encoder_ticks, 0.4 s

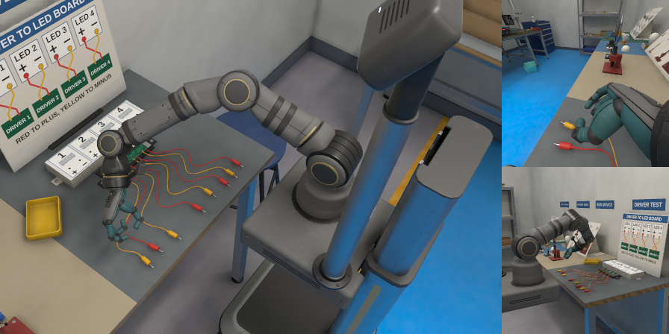R joints -5 63 42 72 12 64 -44, 363 353 84, -68 -5 -74, 7 99 -13, 12, tips 14 22 90, 14 57 91, 5 37 62. Torso joints 540. Base. Camera -154 730 1117, 32 -54 -78, -81 -58 7
1991,2766,2529,2869,2183,2771,1546,12,14,22,90,14,57,91,5,37,62,540,0,0,2048

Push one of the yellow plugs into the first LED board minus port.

1983,2824,2514,2889,2172,2706,1504,12,14,21,90,14,57,91,5,37,63,540,0,0,2048
